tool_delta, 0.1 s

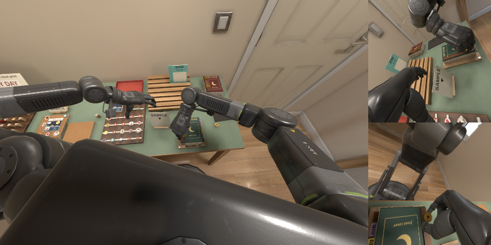R -6 591 240, 0 100 0, -50 0 -87, 11, tips 15 29 124, 15 65 125, 6 44 63, -10 42 56, -22 42 51. L -205 507 329, 0 100 0, -87 0 -50, 96, tips 15 23 117, 21 -117 118, 4 -118 119, -13 -118 115, -28 -115 94. Base. Head 17 62. Camera 669, 0 88 47, 100 0 0

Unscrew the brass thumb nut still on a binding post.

R501500500501499553503t500498500i500502500m500500501r500500500l501500500 L501499499500500500500t500500500i500500499m500499500r500500500l500500500 B500500500
